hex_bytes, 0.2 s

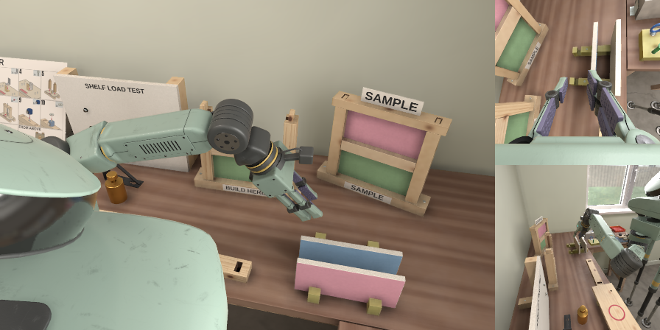R 113 526 554, 60 80 9, -15 22 -96, 34. Base. Camera 708, -1 61 79, 100 2 0

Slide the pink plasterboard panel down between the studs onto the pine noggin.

97A99C8E77337F37C4B72800800800
